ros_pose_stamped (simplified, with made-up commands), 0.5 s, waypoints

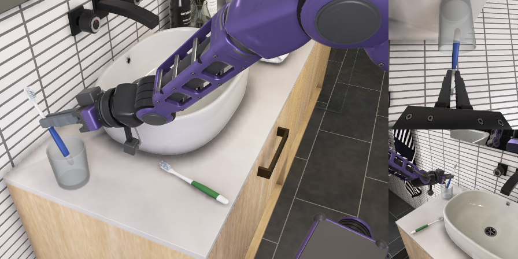R 754 229 138, 89 26 -38, -23 97 13, 8. Camera 177 585 602, 44 -65 -62, -83 -56 0
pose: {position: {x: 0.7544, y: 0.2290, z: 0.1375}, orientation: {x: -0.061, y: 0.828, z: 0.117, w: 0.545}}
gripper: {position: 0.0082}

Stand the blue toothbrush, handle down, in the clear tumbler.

pose: {position: {x: 0.7498, y: 0.2293, z: 0.1064}, orientation: {x: -0.058, y: 0.835, z: 0.115, w: 0.535}}
gripper: {position: 0.0233}
